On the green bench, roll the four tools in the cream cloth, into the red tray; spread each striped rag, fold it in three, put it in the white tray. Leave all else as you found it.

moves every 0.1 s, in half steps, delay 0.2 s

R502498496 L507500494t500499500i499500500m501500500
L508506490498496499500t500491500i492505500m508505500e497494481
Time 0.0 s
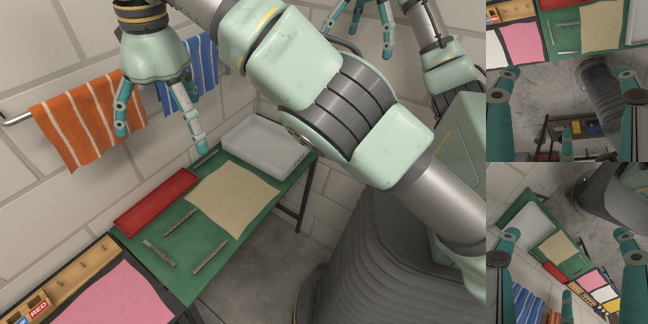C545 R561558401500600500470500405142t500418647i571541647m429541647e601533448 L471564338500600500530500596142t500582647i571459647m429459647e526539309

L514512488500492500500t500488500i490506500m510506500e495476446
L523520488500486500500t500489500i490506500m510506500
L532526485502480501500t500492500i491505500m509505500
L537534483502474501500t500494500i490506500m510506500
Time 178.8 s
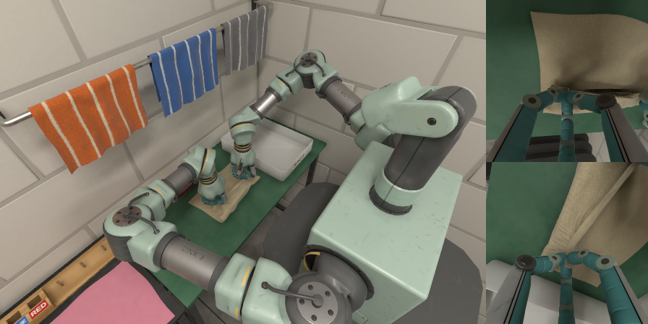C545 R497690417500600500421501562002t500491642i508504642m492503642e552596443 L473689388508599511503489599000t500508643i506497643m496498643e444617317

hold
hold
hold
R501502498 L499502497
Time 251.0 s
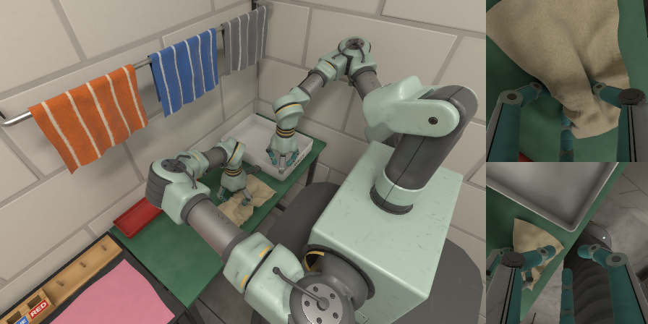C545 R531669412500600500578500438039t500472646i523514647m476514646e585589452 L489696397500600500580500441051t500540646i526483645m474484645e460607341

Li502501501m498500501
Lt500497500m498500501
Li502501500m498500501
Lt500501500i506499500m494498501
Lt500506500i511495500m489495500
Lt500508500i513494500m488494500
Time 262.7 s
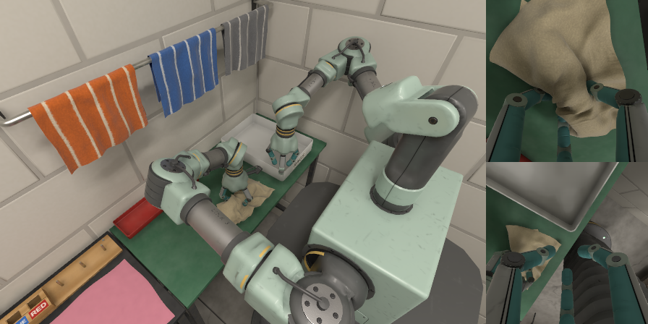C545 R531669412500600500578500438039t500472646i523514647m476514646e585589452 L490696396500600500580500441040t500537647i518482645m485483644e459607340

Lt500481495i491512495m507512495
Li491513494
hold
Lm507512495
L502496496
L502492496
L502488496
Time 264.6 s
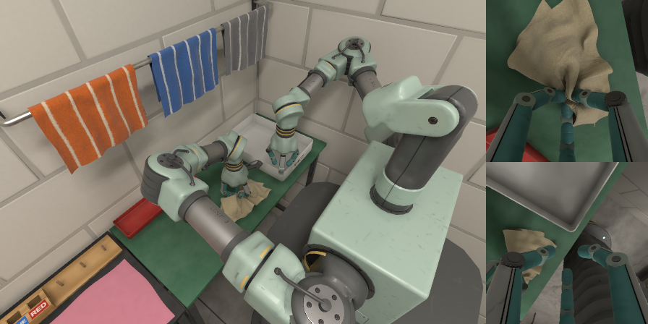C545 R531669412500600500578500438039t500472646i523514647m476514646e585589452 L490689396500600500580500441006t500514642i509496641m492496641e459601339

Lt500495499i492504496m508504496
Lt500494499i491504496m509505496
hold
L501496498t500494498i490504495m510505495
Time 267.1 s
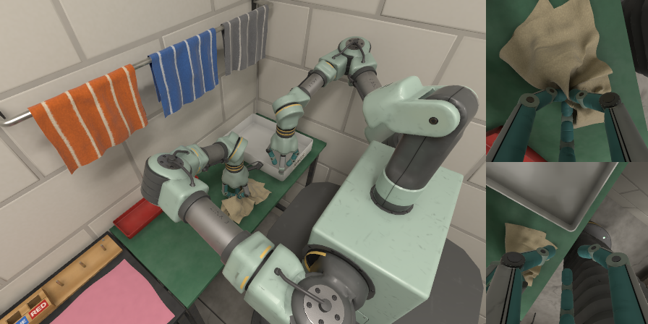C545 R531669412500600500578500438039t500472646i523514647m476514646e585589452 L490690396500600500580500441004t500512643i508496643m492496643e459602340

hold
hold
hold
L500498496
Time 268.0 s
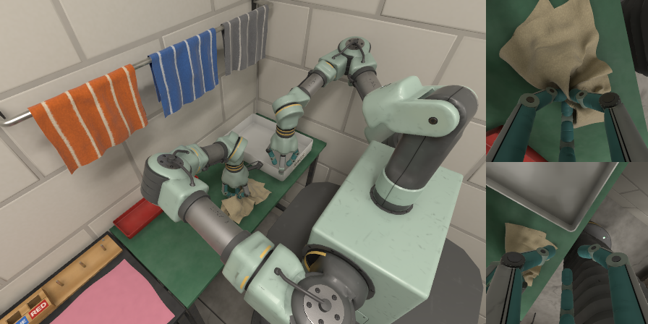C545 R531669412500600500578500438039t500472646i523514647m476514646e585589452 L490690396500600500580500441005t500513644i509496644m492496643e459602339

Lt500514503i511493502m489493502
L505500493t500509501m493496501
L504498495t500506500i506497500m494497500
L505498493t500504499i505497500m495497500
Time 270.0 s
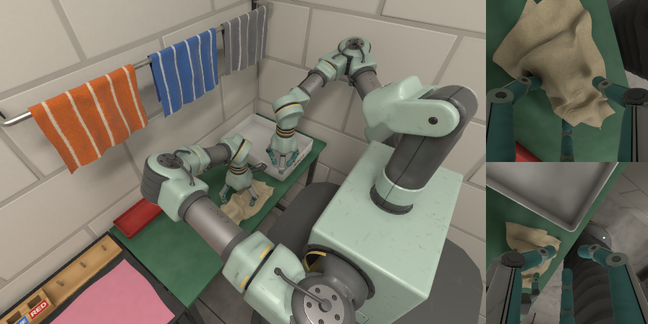C545 R531669412500600500578500438039t500472646i523514647m476514646e585589452 L494690393500600500580500441086t500552647i544475647m456474647e459602339

L504498495
L504496495t500506500i506496500m494497500
L505496493t500505500
hold
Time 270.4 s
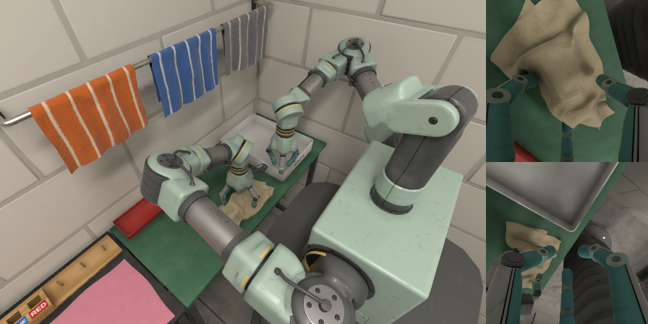C545 R531669412500600500578500438039t500472646i523514647m476514646e585589452 L494690393500600500580500441099t500558647i550471647m450471647e459602339

hold
L502498496
hold
hold
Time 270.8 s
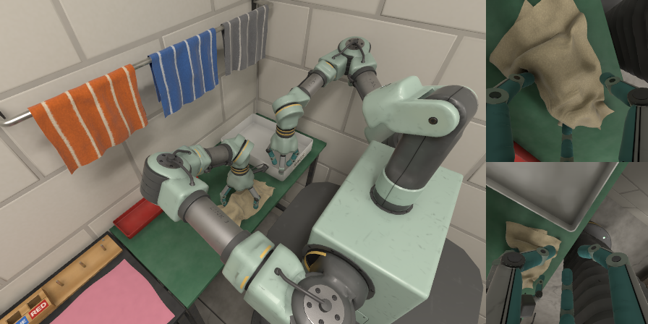C545 R531669412500600500578500438039t500472646i523514647m476514646e585589452 L495690393500600500580500441107t500562647i553469647m447469647e459601339

L499490497t500496500i499501500m501500500
L496482498t500491500i492505500m508504500
L496474498t500497500i498502500m502501500
L496474498t500495500i494504500m506504500
L496474498t500488499i486508499m514509499
L494476498t500502500i501499500m499500500
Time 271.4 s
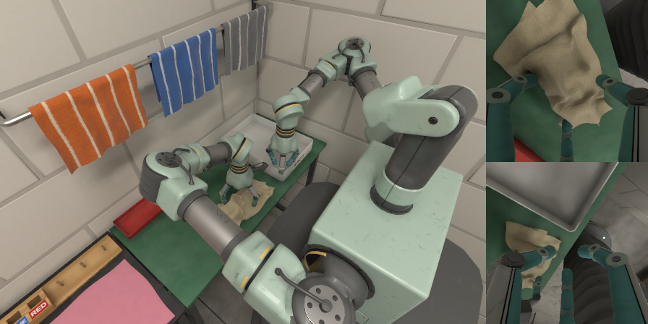C545 R531669412500600500578500438039t500472646i523514647m476514646e585589452 L494687393500600500580500441097t500556647i549472647m451471647e459599339

L497482497t500505500
hold
hold
hold
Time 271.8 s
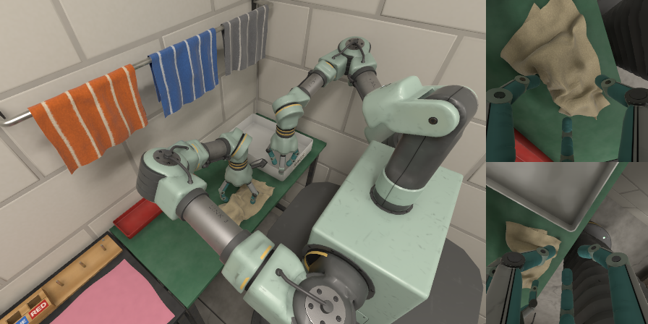C545 R531669412500600500578500438039t500472646i523514647m476514646e585589452 L493684393500600500580500441097t500557647i548472647m451472647e459597338

hold
L499496497500494500500
L498496495500488500500
L495494491500478500500
L494494489500472500500
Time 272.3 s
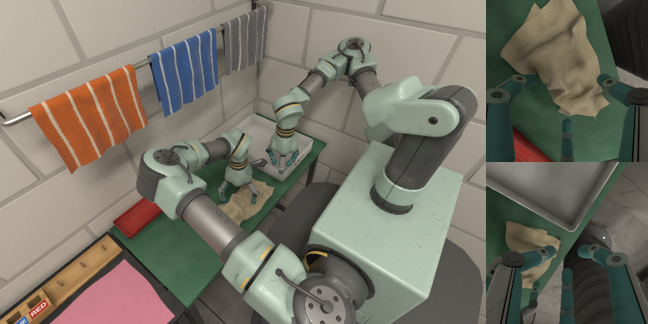C545 R531669412500600500578500438039t500472646i523514647m476514646e585589452 L493684393500600500582500443099t500558647i550471647m450471647e459597338

L492494488500466500500
L492494488500462500500
L492494488500460500500
L492492488500460500500
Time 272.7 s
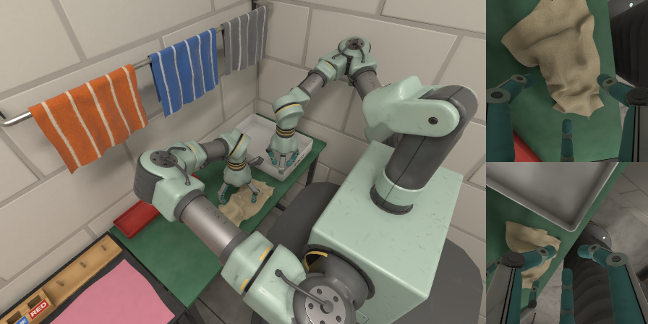C545 R531669412500600500578500438039t500472646i523514647m476514646e585589452 L492683391500600500591500459099t500558647i550471647m450471647e457597336

L492492488500460500500
L490492487500460500500
L491494485500460500500
L491494485500460500500
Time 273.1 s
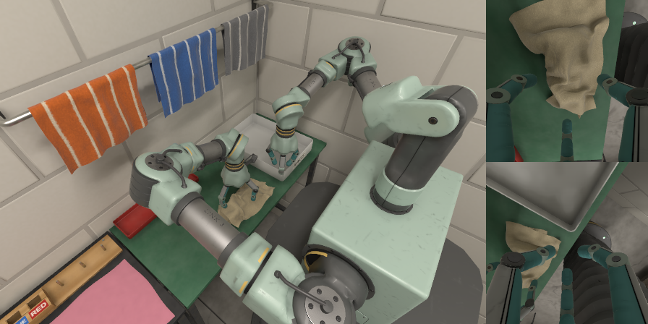C545 R531669412500600500578500438039t500472646i523514647m476514646e585589452 L490682390500600500598500482099t500558647i550471647m450471647e456597334

L492494488500458500500
L492494488500458500500
L492494488500458500500
L491494485500460500500
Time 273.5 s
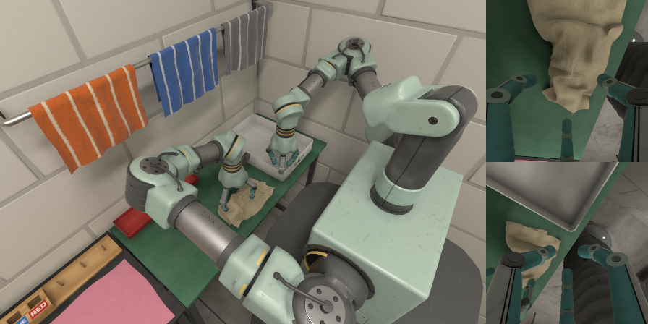C545 R531669412500600500578500438039t500472646i523514647m476514646e585589452 L489682388500600500600500507099t500558647i550471647m450471647e454598332

L490494487500460500500
L492494488500460500500
L492494488500460500500
L492494488499460502500
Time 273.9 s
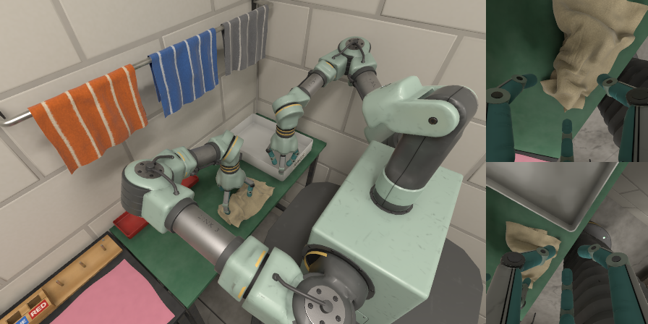C545 R531669412500600500578500438039t500472646i523514647m476514646e585589452 L487681386500600500595500531099t500558647i550471647m450471647e452598330

L490496487499460502500
L492496488500458500500
L493496486500458500500
L493496486500460500500
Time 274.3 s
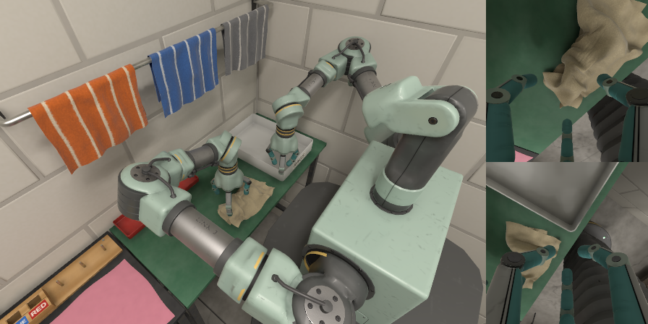C545 R531669412500600500578500438039t500472646i523514647m476514646e585589452 L486681385500600499585501553099t500558647i550471647m450471647e451599328

L492496488500460500500
L492498488502460501500
L492498488502460501500
L492498488500460500500
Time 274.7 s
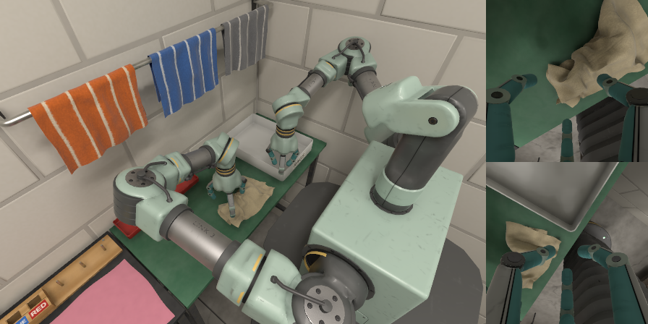C545 R531669412500600500578500438039t500472646i523514647m476514646e585589452 L484681383500600499570500572099t500558647i550471647m450471647e449599326

L492498488500460500500
L490498487500458500500
L490498487500458500500
L492496488500460500500
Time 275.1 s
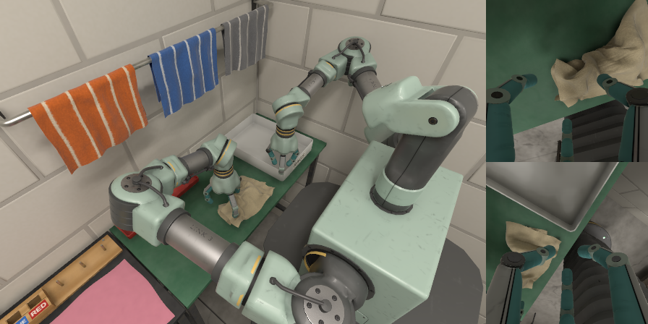C545 R531669412500600500578500438039t500472646i523514647m476514646e585589452 L483681381500600500550500587099t500558647i550471647m450471647e448601324

L492496488500460500500
L492498488500460500500
L492498488500458500500
L492498488499460502500
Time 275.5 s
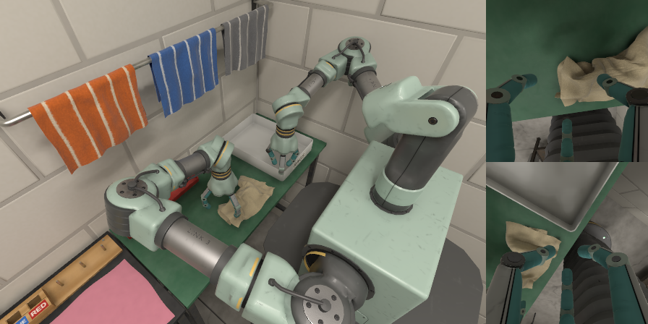C545 R531669412500600500578500438039t500472646i523514647m476514646e585589452 L481681380500600500528500596099t500558647i550471647m450471647e447602322

L492498488499460502500
L493500486500460500500
L493500486500458500500
L492498488500458500500
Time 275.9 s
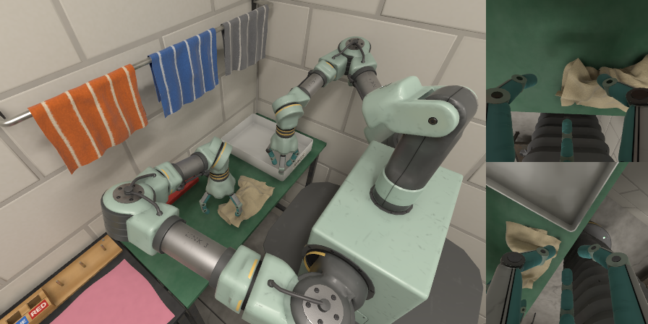C545 R531669412500600500578500438039t500472646i523514647m476514646e585589452 L480681378500600499504501600099t500558647i550471647m450471647e445603320

L492498488502460501500
L494498489502460501500
L492500488500460500500
L492500488500460500500
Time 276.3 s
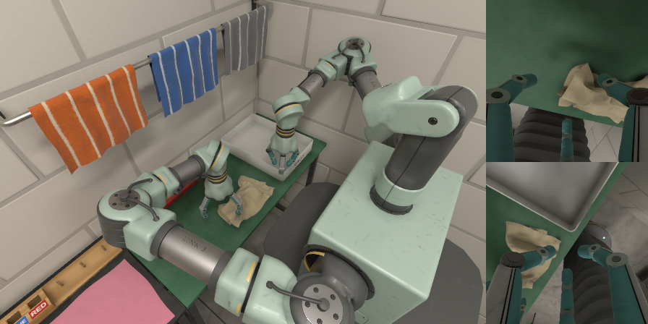C545 R531669412500600500578500438039t500472646i523514647m476514646e585589452 L478681376500600500479500598099t500558647i550471647m450471647e444605317

L492500488500460500500
L492500488500460500500
L492498488500460500500
L492500488500460500500
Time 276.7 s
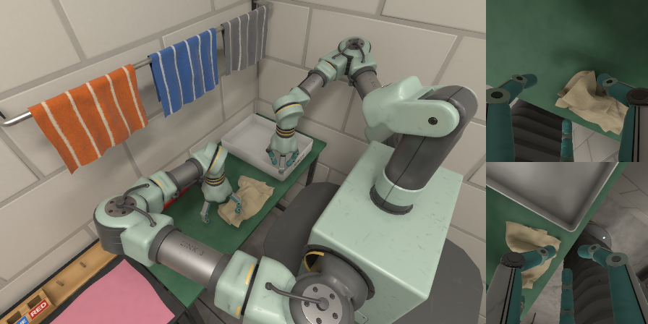C545 R531669412500600500578500438039t500472646i523514647m476514646e585589452 L477681375500600500456500590099t500558647i550471647m450471647e443606315

L494500489500458500500
L494502489499460502500
L493500491499462502500
L493500491500466500500
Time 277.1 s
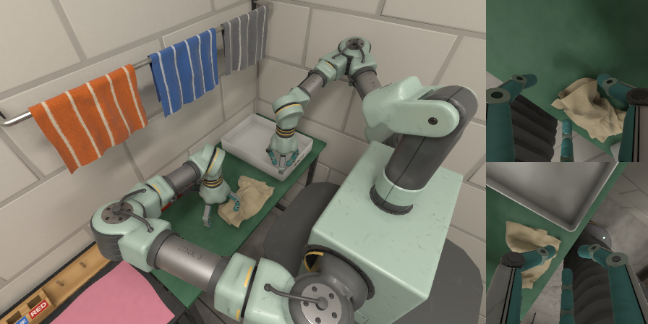C545 R531669412500600500578500438039t500472646i523514647m476514646e585589452 L475682373500600499435501576099t500558647i550471647m450471647e442608313

L495498491500472500500
L497500492500478500500
hold
hold
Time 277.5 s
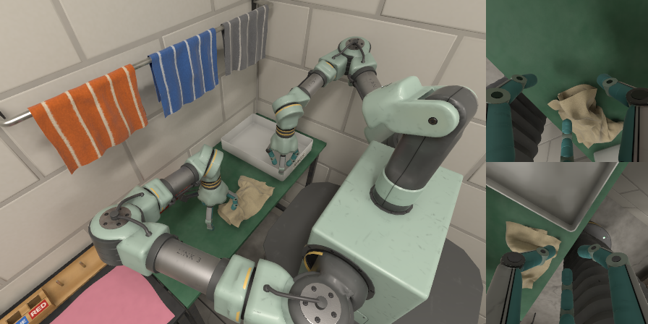C545 R531669412500600500578500438039t500472646i523514647m476514646e585589452 L474682372500600499422500563099t500558647i550471647m450471647e441610312

hold
hold
R500498496500494500500t500492500i508505500m492504500 L502498496500506500500t500490500i493504500m507504500
R500498496500488500500t500487500i512507500m488507500 L502498496502512501500t500486500i490506500m510505500
R498498495500480500500 L502496494502520501500i490506500m510505500
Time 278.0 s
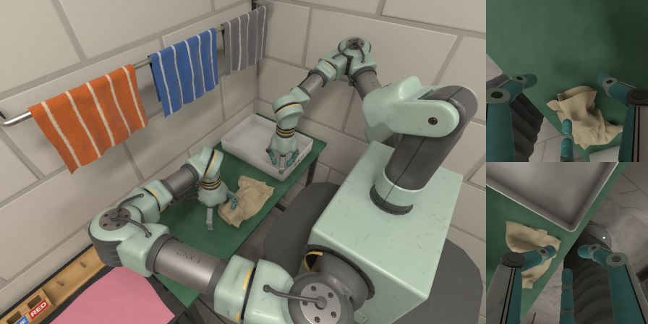C545 R531669412500600500579500439042t500471647i525514647m475514646e585589452 L474682372500600499422501562097t500556647i549472647m451472647e441610312

R498498495500472500500 L500496494500526500500t500490500i490506500m510506500
R497500492500466500500 L501496492500534500500t500489500i490506500m510506500
R495500491500462500500 L503498493500538500500t500490500i490506500m510506500
R495500491500460500500 L504498491500542500500t500491498i489506497m511506497
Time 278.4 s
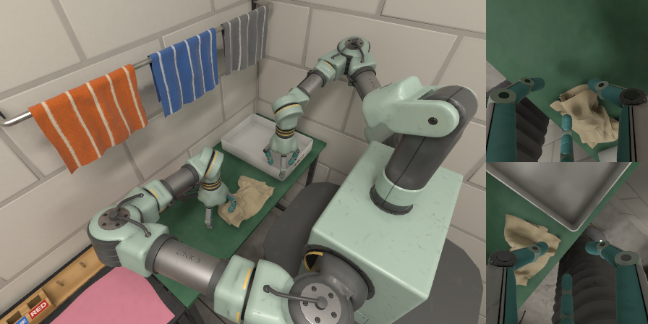C545 R531669411500600500587500451066t500459646i535520647m465520646e584589452 L474682371500600499431500573068t500541647i537479647m463479647e441609311

R495500491500458500500 L504498491500542500500t500497500i497501500m503502500
R495500491502458501500 L506498492500542500500t500493498i492504498m508505498
R497502492502458501500 L506498492501540498500t500486496i484510494m516510494
R497502492500460500500 L506498492501540498500t500502501i501500501m499500501
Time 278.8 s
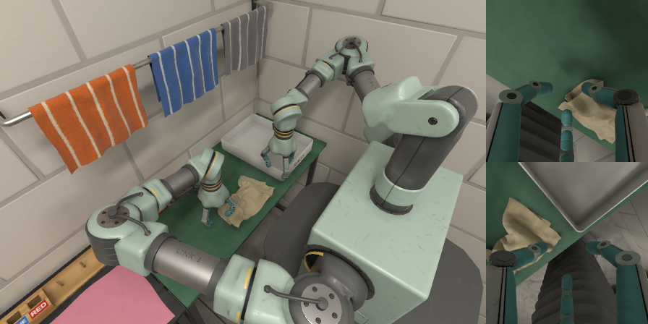C545 R530670410500600500596500473066t500459646i535520647m464521646e582588451 L475682370500600499451500587050t500532646i528483646m471483646e441607311

R497502492500460500500 L504496491500540500500t500506502
R495502491500460500500 L503496493502542501500
R497502492500458500500e485488494 L505496493502542501500i505497501
R496502494500458500500 L506498492500542500500
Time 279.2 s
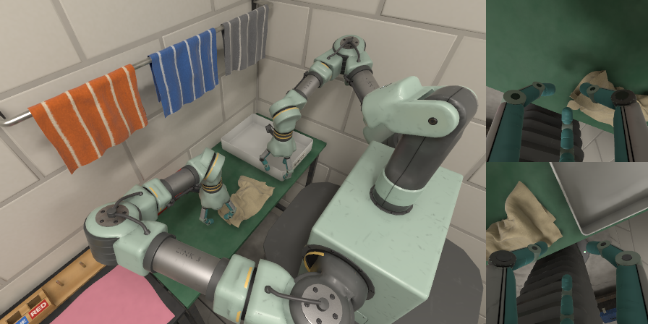C545 R529671409500600500600500497066t500459646i535520647m464521646e580587451 L476682369500600500474500597048t500533647i528484647m472484647e441605311

R496500494500458500500 L506498492500540500500
R497502492500460500500 L506498492500540500500
R497502492500460500500 L505498493500540500500
R497502492500458500500 L505498493500542500500
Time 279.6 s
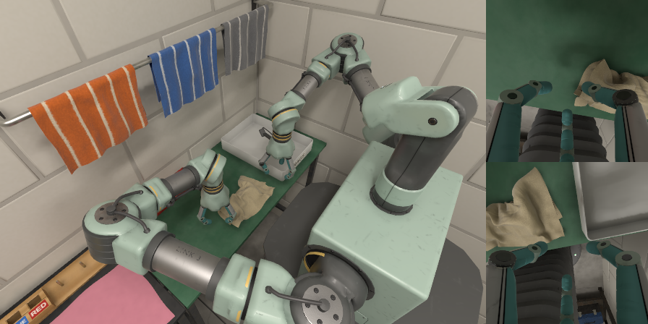C545 R528671409500600500597500522066t500459646i535520647m464521646e578585450 L476682368500600500498500600051t500534647i529483647m471484647e441604311

R497502492500458500500 L505498493500542500500
R496502494500458500500 L508498492500542500500
R496504494500460500500 L508498492500540500500
R496504494499460502500 L508498492500540500500
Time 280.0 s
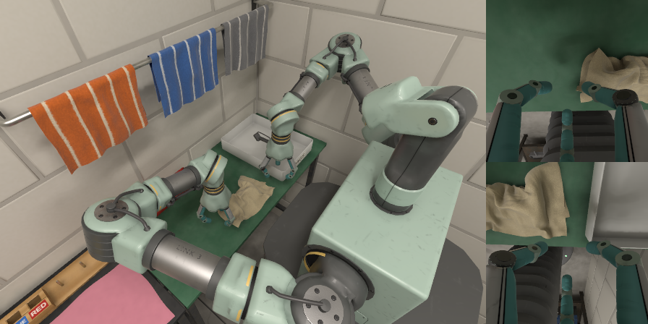C545 R527672408500600500589500546066t500459646i535520647m464521646e576585449 L477682367500600500523500597052t500534647i529483647m471484647e442602311

R497504492499460502500 L505496493501542498500
R497502492500458500500 L507496494501542498500
R499502493500458500500 L507498494502542501500
R499502493502458501500 L508498492502540501500
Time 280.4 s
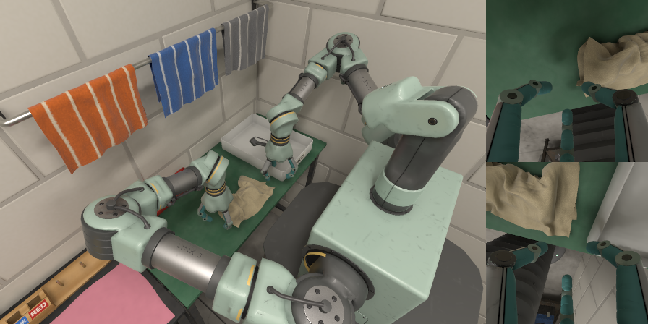C545 R526673407500600500575500566066t500459646i535520647m464521646e575585449 L478682367500600500546500589052t500534647i529483647m471484647e442601311

R499504493500460500500 L508498492500540500500
R499504493500460500500 L508498492500540500500
R498504495500460500500e487494495 L507498494500542500500
R498502495500458500500 L507498494500542500500
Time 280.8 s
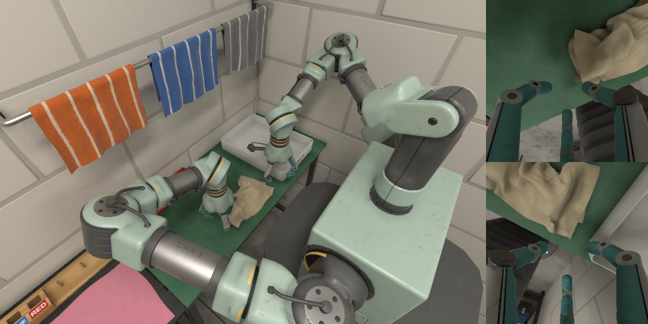C545 R526674406500600500557500582066t500459646i535520647m464521646e573584448 L479682366500600500566500575052t500534647i529483647m471484647e442599311

R498502495500458500500 L507498494500542500500
R498502495500458500500 L508498492500540500500
R498502495500460500500 L508498492500540500500
R498502495502460501500 L508498492500540500500
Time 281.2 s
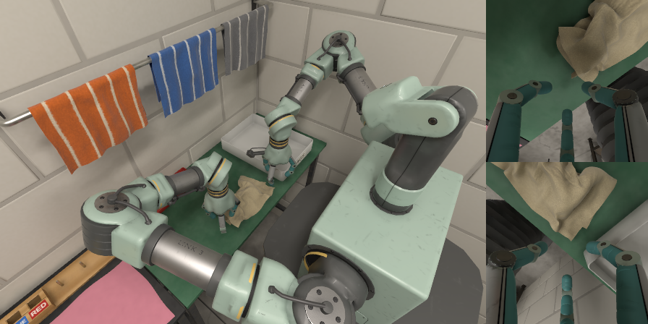C545 R525675406500600500532500595066t500459646i535520647m464521646e571583447 L480682365500600500585500553052t500534647i529483647m471484647e443597312

R498504495502460501500 L509498495500542500500
R500504496500458500500 L509500495500542500500
R500504496500458500500 L509500495500542500500
R500504496500458500500e498516506 L509500493500540500500
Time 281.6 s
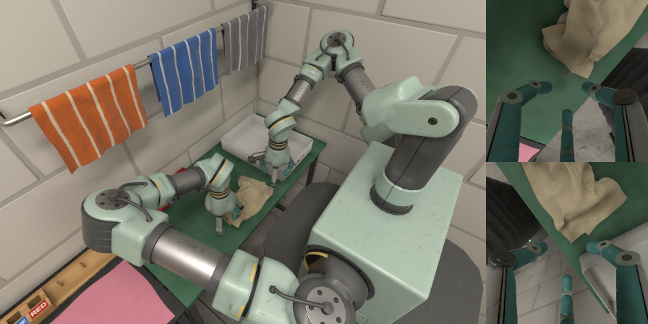C545 R525676405500600500507500600066t500459646i535520647m464521646e570582447 L482682364500600500595500531052t500534647i529483647m471484647e443596312

R498504495500460500500 L509498493500540500500
R499506493500460500500 L509500493500540500500
R498506495500460500500 L509500495500542500500
R499508493500458500500 L509500495500542500500
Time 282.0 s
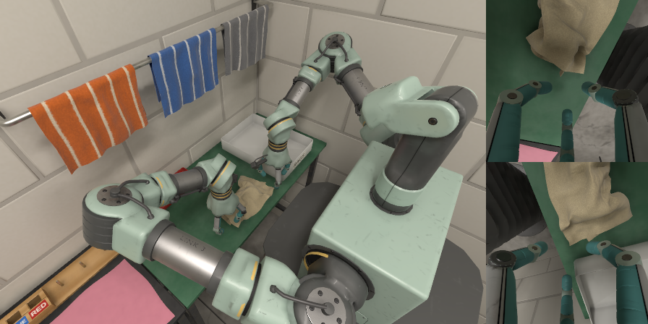C545 R525677405500600500486500599066t500459646i535520647m464521646e569584447 L483683364500600500599500510052t500534647i529483647m471484647e444595313

R499508493500458500500 L509498495502542501500
R499508493500458500500 L510500496502540501500
R499510493500458500500e489510500 L510500496500540500500
R497510492500460500500e488520502 L510500496500540500500
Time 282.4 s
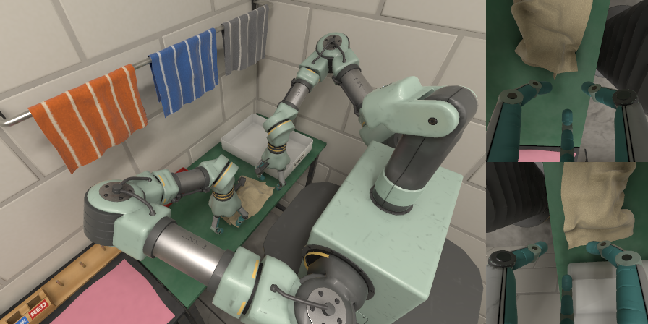C545 R524679404500600500462500592066t500459646i535520647m464521646e567584446 L484683363500600501599500485052t500534647i529483647m471484647e444593314

R497514492500460500500e490522504 L510500496500542500500
R495518491498460499500 L510500496500542500500
R493526491497460497500 L510500496500540500500
R492534488495462496500 L509500495500538500500
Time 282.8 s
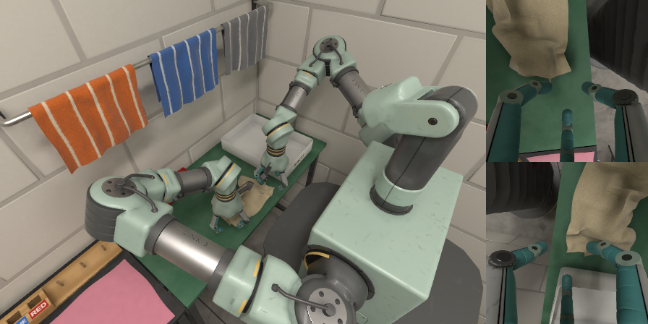C545 R523682403500600500441500580066t500459646i535520647m464521646e565587447 L486683363500600500592500461052t500534647i529483647m471484647e445592315

R491538485495466496500 L509500495500534500500
R493534486497472497500 L509500495500528500500
R494526489499480497500 L506498496500522500500
R496514494498488499500
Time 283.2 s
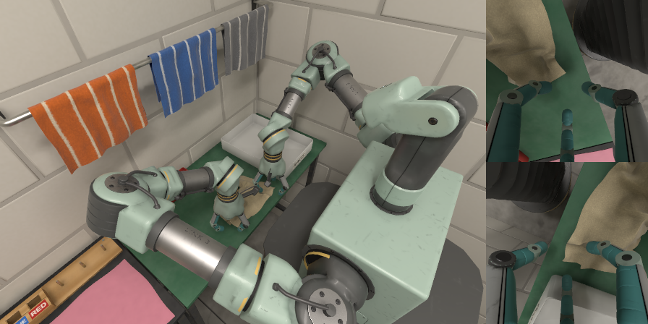C545 R522688401503600497425504566066t500459646i535520647m464521646e560591446 L487684362500600500582500443052t500534647i529483647m471484647e446591317

L503498497
R501500498500498500500
hold
L501498498
